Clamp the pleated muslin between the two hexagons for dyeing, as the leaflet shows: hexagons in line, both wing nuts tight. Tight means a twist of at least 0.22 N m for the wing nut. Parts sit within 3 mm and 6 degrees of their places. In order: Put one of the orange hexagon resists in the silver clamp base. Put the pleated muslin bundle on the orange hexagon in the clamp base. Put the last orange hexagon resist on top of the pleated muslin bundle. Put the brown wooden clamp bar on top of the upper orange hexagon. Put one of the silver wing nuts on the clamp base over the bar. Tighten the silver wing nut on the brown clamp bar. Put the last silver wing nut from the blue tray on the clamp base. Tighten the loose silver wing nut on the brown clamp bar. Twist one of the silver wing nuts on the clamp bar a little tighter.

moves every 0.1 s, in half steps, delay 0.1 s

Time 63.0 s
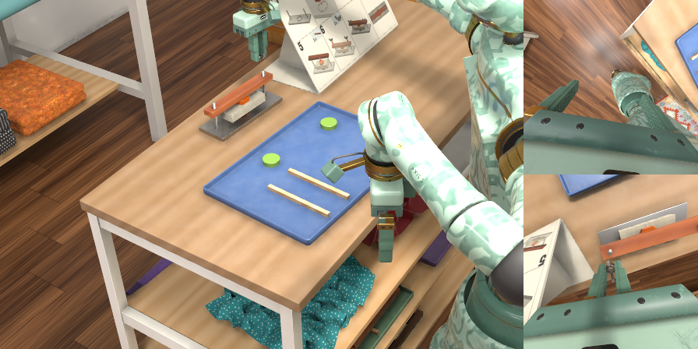C538 R485747684500600500431500428015e558689685 L538721494500600500507500600110e577688436

hold
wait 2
R507506492
R515514485503500501500
R515516482
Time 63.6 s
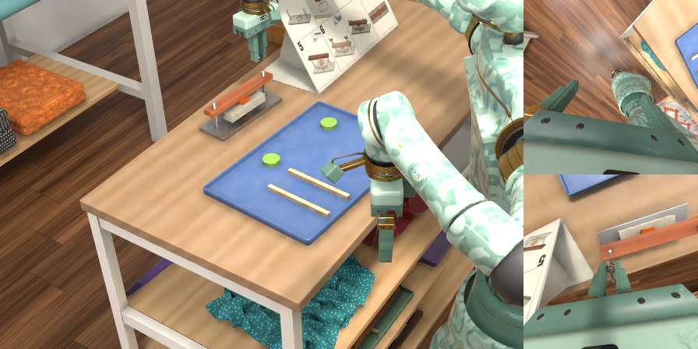C538 R485748683500600500431500428015e558689685 L538721494500600500507500600110e577688436

R513512486
R507512492
R502510499
R499510503
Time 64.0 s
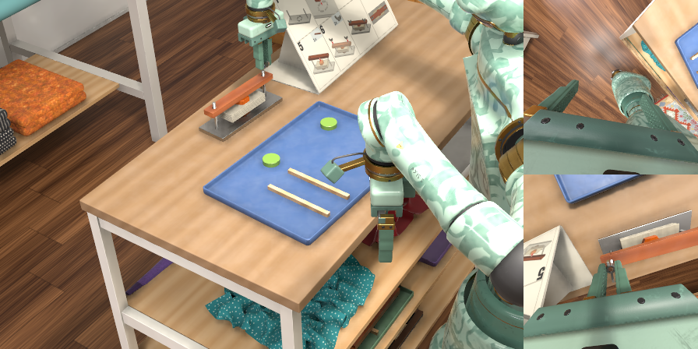C538 R488751680500600501431501428015e560690688 L538721494500600500507500600110e577688436

R497510504
R497510504
R497510504
R501514502
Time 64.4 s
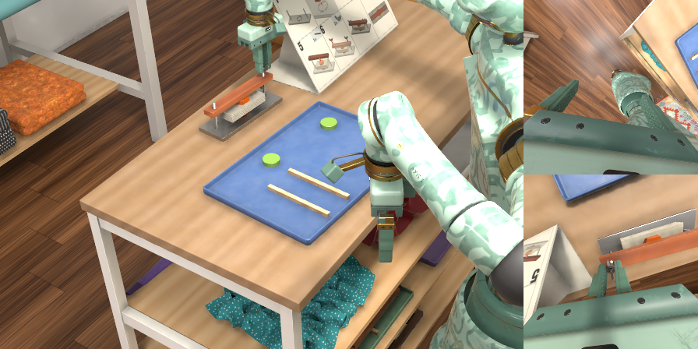C538 R487753681500600501431501428015e559692687 L538721494500600500507500600110e577688436

R501518502
hold
R501506502
hold
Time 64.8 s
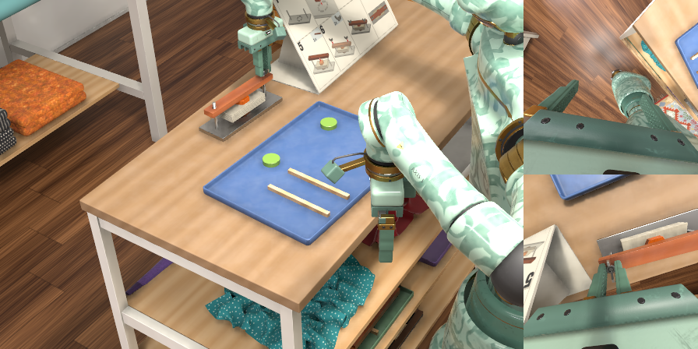C538 R487756681500600501431501427015e559693687 L539721494500600500507500600110e577688436

hold
R501504502
R501502502500504500500
R501502502500524500500
R501502502500550500500
R501502502500578500500
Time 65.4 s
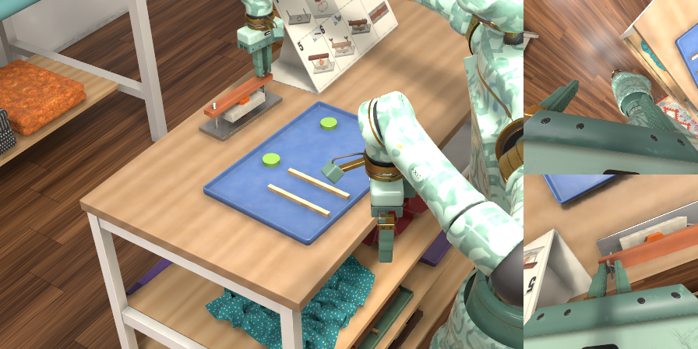C538 R487756681500600501426501433015e559693687 L538721494500600500507500600110e577688436

R503502501498600501500
R503502501498612501500
R503502501498612501500
R503502501498612501500
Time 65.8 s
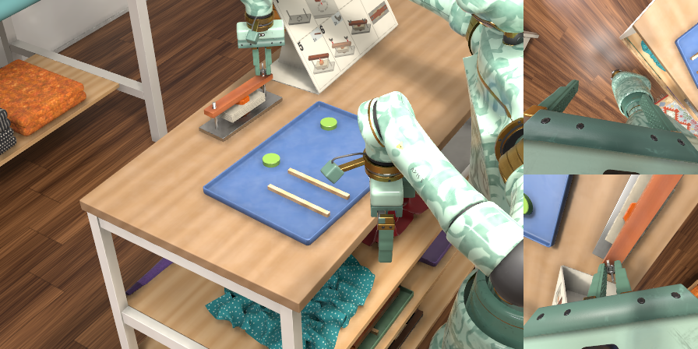C538 R487756681500600501400500506015e559694688 L538721494500600500507500600110e577688436

R503502501498612501500
R503502501498614501500
R503502501498612501500
R503502501498614501500
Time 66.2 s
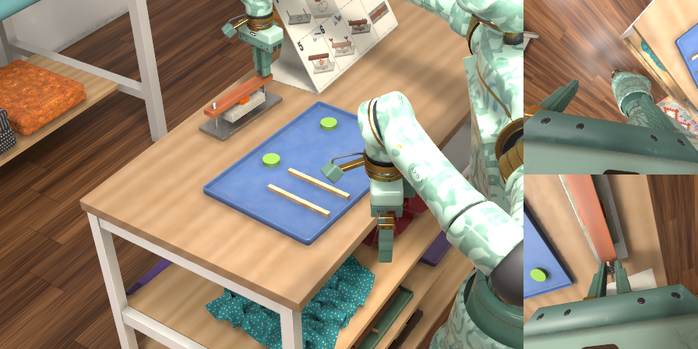C538 R487756681500600501437499577015e559696688 L538721494500600500507500600110e577688436

R503502501499614498500
R504502500499612498500
R504502500498612501500
R504502500498612501500
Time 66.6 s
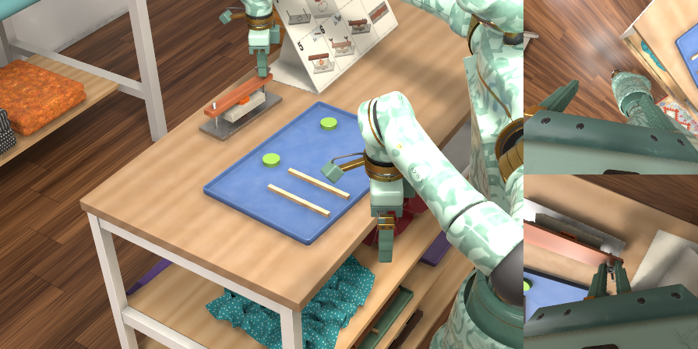C538 R487756681500600501516499599015e559697688 L538721494500600500507500600110e577688436

R504502500497602499500
R504502500499542498500
R504502500499476498530
R504502500499428498500
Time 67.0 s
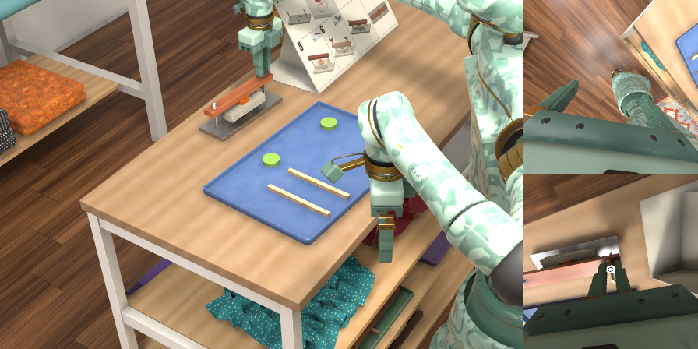C538 R487756681500600501562499578015e559699688 L538721494500600500507500600110e577688436

R502500499500400500500
R500498500500390500500
R500498500500390500500
R500498500500388500500
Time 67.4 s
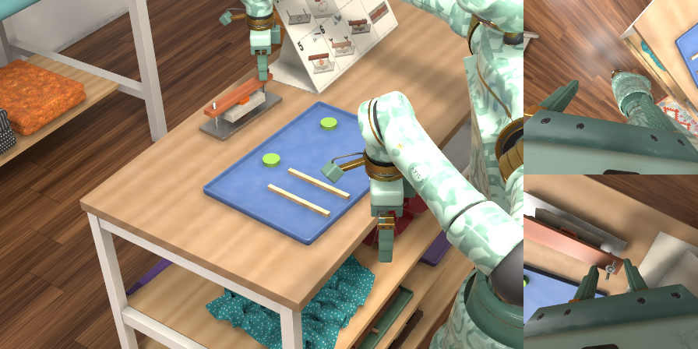C538 R487756681500600501490499600045e560698688 L538721494500600500507500600110e577688436

R502498499500388500500
R503498501502388499500
R502498499502390499500
R500498500500388500500
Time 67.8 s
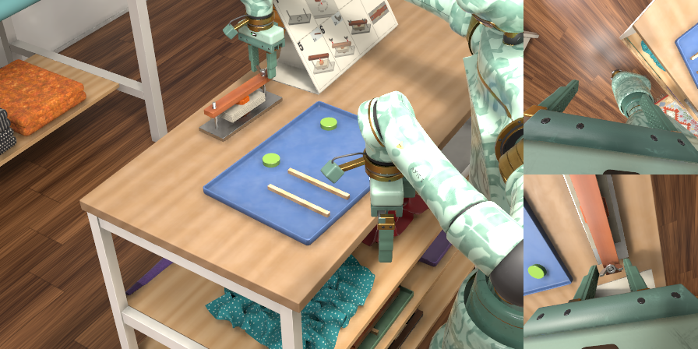C538 R488756681501600501420500559045e559696688 L538721494500600500507500600110e577688436

R500498500500388500500
R500498500500392500500
R502500499500390500500
R500500500500388500500
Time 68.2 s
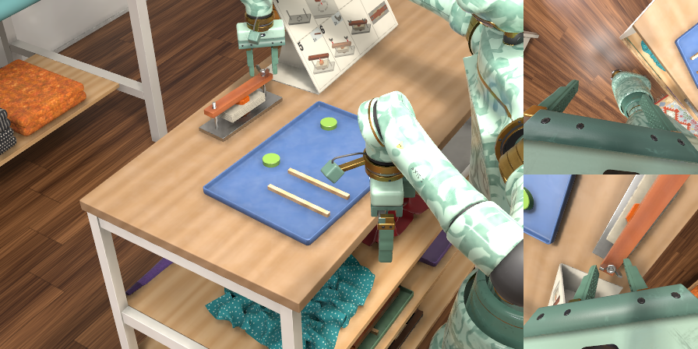C538 R487756681500600501402500480045e559694688 L538721494500600500507500600110e577688436

R501498502500400500460
R502498499500458500460
R502500499500524500460
R500500500500574500500
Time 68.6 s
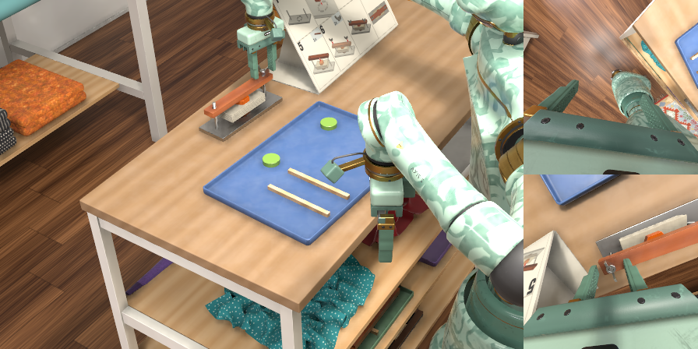C538 R487756681500600500423500437045e559693688 L538721494500600500507500600110e577688436

R500498500500600500500
R502498499500608500470
R503498501500612500500
R503498501498612501500
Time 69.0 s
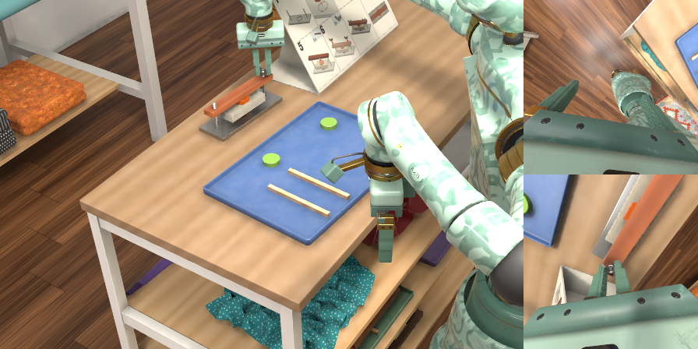C538 R487756681500600501400500505014e559694688 L538721494500600500507500600110e577688436

R503498501498612501500
R503498501500612500500
R503498501500612500500
R502498499500610500500
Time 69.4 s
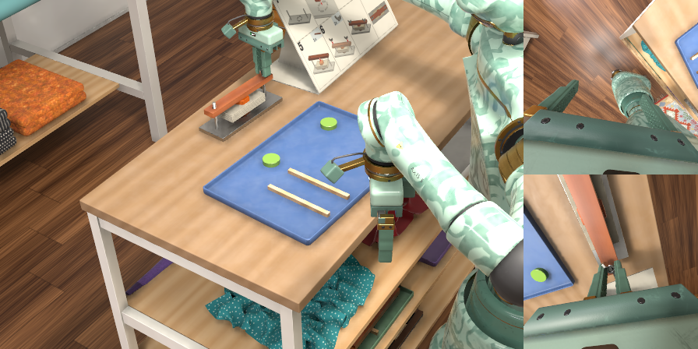C538 R487756681500600501438500578014e559696688 L538721494500600500507500600110e577688436

R503498501500612500500
R503498501498612501500
R503498501500610500500
R503498501500612500500
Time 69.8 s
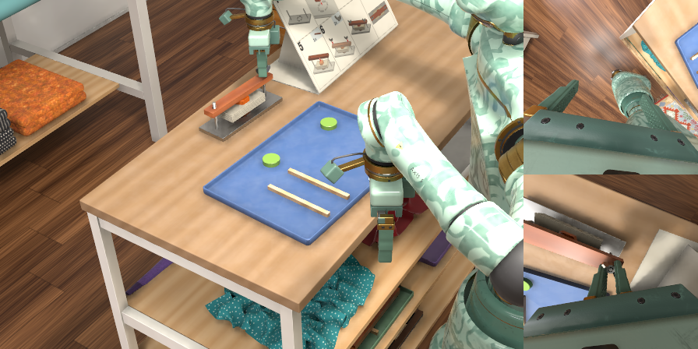C538 R487756681500600501516499599014e559698688 L538721494500600500507500600110e577688436

R503498501498604501500
R503498501500564500500
R503498501500522500500
hold
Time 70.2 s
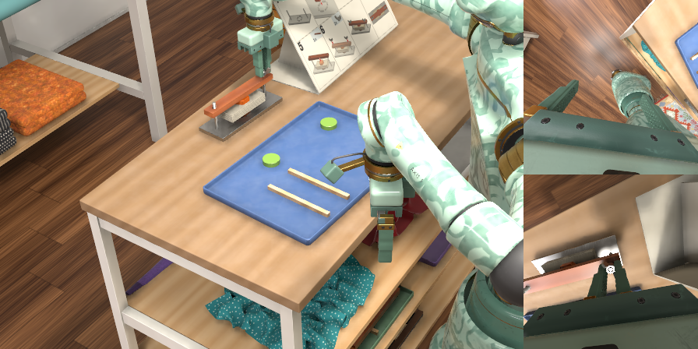C538 R487756681500600501569499572014e559699688 L538721494500600500507500600110e577688436

hold
R503498501500476500531
R503498501500448500500
R503498501501420502500
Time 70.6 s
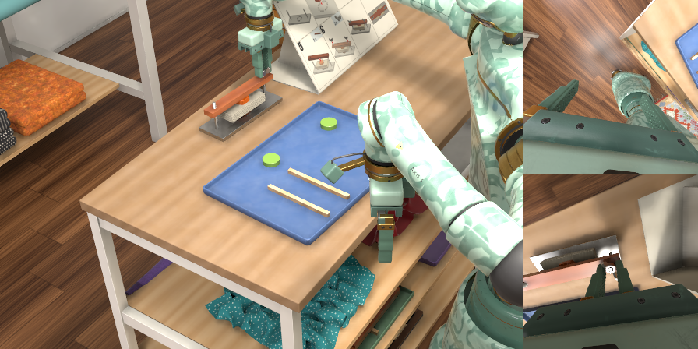C538 R487756681501600500561499580035e559699688 L538721494500600500507500600110e577688436

R502498499501400502500
R501498497500390500500
R500498500502388499500
R500498500502388499500
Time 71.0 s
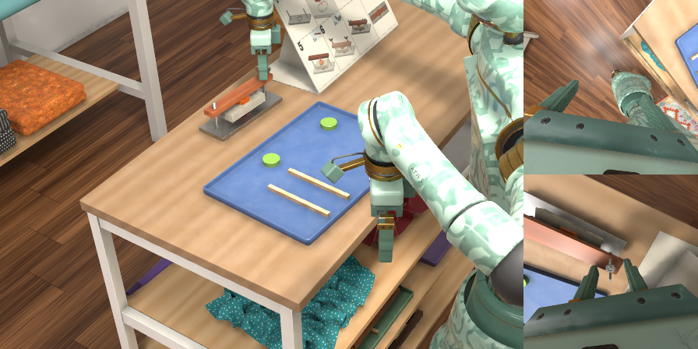C538 R488756681500600501490499599045e560698689 L538721494500600500507500600110e577688436

R500500500500390500500
R500500500500392500500
R500498500500390500500
R502498499500390500500
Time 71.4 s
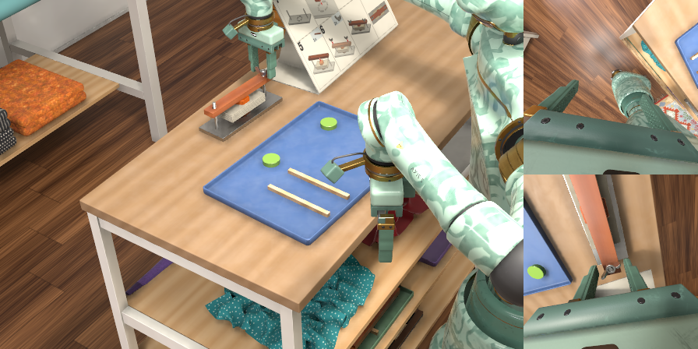C538 R487756681500600501419500559045e559696688 L538721494500600500507500600110e577688436

R503498501500390500500
R503498501500390500500
R500498500502388499500
R500500500502388499500
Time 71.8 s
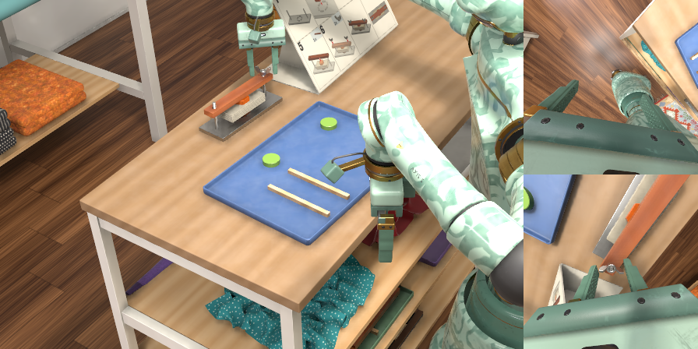C538 R488756681500600501402500480045e560694688 L538721494500600500507500600110e577688436

R500498500500400500460
R500498500500458500460
R502498499500526500469
R502500499500574500500
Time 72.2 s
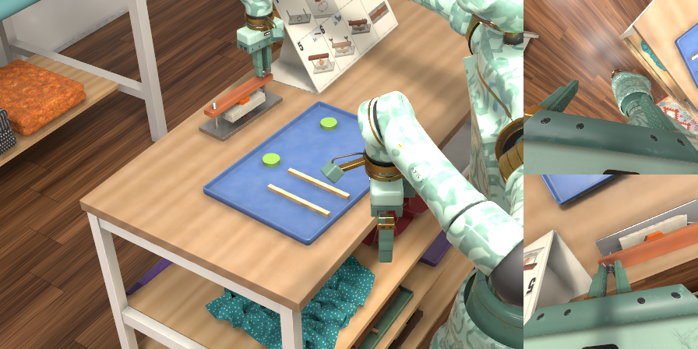C538 R487756681500600501423501437014e559693687 L538721494500600500507500600110e577688436

R502500499498600501500
R502500499498610501500
R502500499500610500500
R502500499500612500500
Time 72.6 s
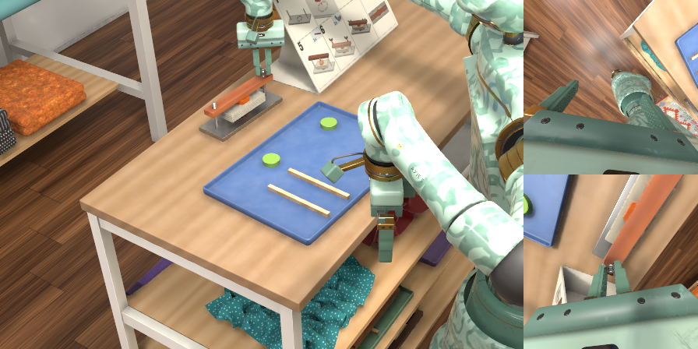C538 R487756681500600501400500506014e559694688 L538721494500600500507500600110e577688436

R502500499498610501500
R502500499498612501500
R502500499498612501500
R502500499498612501500
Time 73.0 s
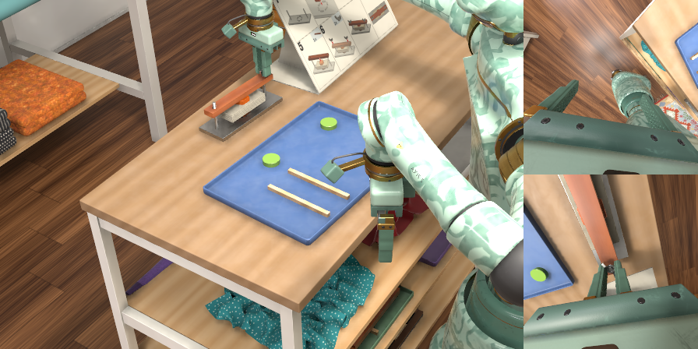C538 R487756681500600501438500578014e559696688 L538721494500600500507500600110e577688436

R502500499498610501500
R502500499498610501500
R502500499500612500500
R502500499500612500500
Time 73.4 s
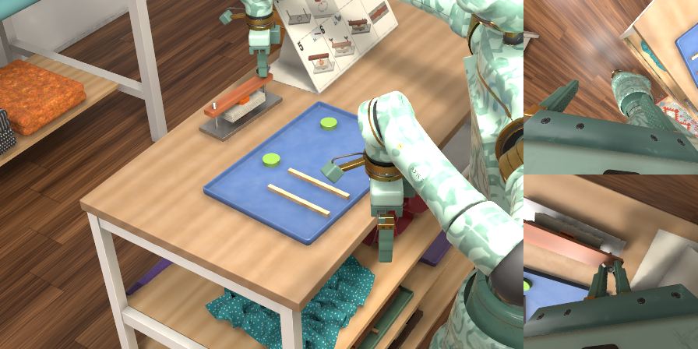C538 R487756681500600501516499599014e559698688 L538721494500600500507500600110e577688436

R503500501498600501500
R503498501498542501500
R503498501500476500531
R502498499500426500500
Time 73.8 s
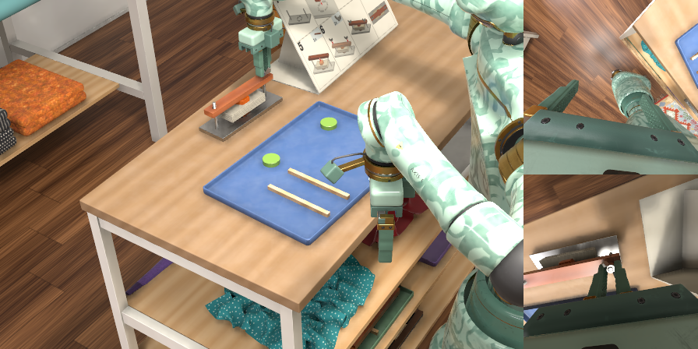C538 R487756681500600500560500580015e560700688 L538721494500600500507500600110e577688436

R500498500500400500500
R500500500500390500500
R500500500501388502500
R500498500501388502500
